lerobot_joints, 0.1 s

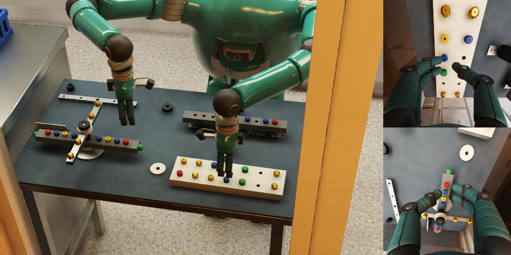R joints 128 78 -83 94 107 -94 32, 548 -265 152, 0 1 -100, 98 22 0, 19, tips 0 -19 146, 12 17 147, -12 17 147. L joints 128 34 -90 57 -74 86 -133, 628 32 73, -1 0 -100, -100 3 1, 18, tips 0 18 145, 12 -17 146, -12 -17 146. Torso joints 342. Base. Camera 1830 212 1303, -73 -17 -66, -19 98 -4
{"right_j1.pos": 128.1, "right_j2.pos": 77.6, "right_j3.pos": -83.4, "right_j4.pos": 93.6, "right_j5.pos": 106.7, "right_j6.pos": -93.6, "right_j7.pos": 31.6, "right_grip.pos": 15, "right_thumb_x.pos": 0.0, "right_thumb_y.pos": -18.6, "right_thumb_z.pos": 145.8, "right_index_x.pos": 11.5, "right_index_y.pos": 17.3, "right_index_z.pos": 146.8, "right_middle_x.pos": -11.5, "right_middle_y.pos": 17.4, "right_middle_z.pos": 146.7, "left_j1.pos": 128.5, "left_j2.pos": 34.3, "left_j3.pos": -90.2, "left_j4.pos": 57.2, "left_j5.pos": -73.5, "left_j6.pos": 86.3, "left_j7.pos": -132.6, "left_grip.pos": 14, "left_thumb_x.pos": 0.0, "left_thumb_y.pos": 18.0, "left_thumb_z.pos": 145.1, "left_index_x.pos": 11.5, "left_index_y.pos": -17.2, "left_index_z.pos": 146.3, "left_middle_x.pos": -11.5, "left_middle_y.pos": -17.0, "left_middle_z.pos": 146.4, "t1.pos": 341.9, "forward.pos": 0.0, "left.pos": 0.0, "turn_left.pos": 0.0}

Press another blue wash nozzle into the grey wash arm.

{"right_j1.pos": 128.1, "right_j2.pos": 77.6, "right_j3.pos": -83.4, "right_j4.pos": 93.5, "right_j5.pos": 106.7, "right_j6.pos": -93.6, "right_j7.pos": 31.5, "right_grip.pos": 15, "right_thumb_x.pos": 0.0, "right_thumb_y.pos": -18.9, "right_thumb_z.pos": 145.9, "right_index_x.pos": 11.5, "right_index_y.pos": 17.6, "right_index_z.pos": 147.0, "right_middle_x.pos": -11.5, "right_middle_y.pos": 17.1, "right_middle_z.pos": 147.1, "left_j1.pos": 127.5, "left_j2.pos": 33.6, "left_j3.pos": -90.5, "left_j4.pos": 56.5, "left_j5.pos": -74.4, "left_j6.pos": 84.9, "left_j7.pos": -132.7, "left_grip.pos": 14, "left_thumb_x.pos": 0.0, "left_thumb_y.pos": 18.1, "left_thumb_z.pos": 145.1, "left_index_x.pos": 11.5, "left_index_y.pos": -17.1, "left_index_z.pos": 146.3, "left_middle_x.pos": -11.5, "left_middle_y.pos": -17.3, "left_middle_z.pos": 146.5, "t1.pos": 341.9, "forward.pos": 0.0, "left.pos": 0.0, "turn_left.pos": 0.0}
